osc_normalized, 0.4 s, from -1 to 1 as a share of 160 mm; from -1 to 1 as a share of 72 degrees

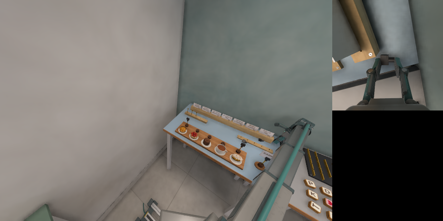R 729 -669 18, 12 12 -98, 70 -72 0, 34. Base. Camera 40 181 795, 78 10 -62, 13 -99 0

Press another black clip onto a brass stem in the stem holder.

[0.000, 0.000, 0.062, 0.000, 0.000, 0.000, 0.46, 0.000, 0.000, 0.000]
